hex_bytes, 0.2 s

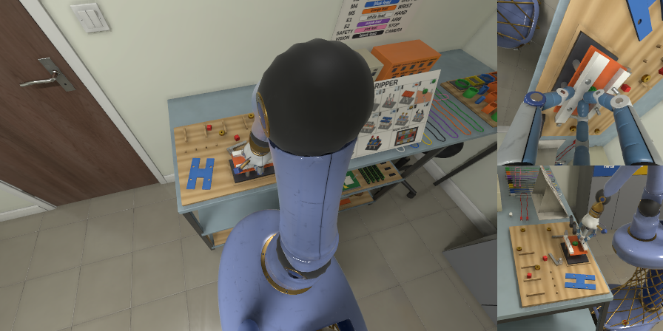R 23 621 417, -7 95 30, -25 -31 92, 13, tips 0 -18 146, 7 10 143, -8 10 143. Base. Head -15 57. Camera 728, 0 84 54, 100 0 0

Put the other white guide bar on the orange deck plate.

7F87DE86F7F981E7EEFFF800800800800800800800800800800800800800800
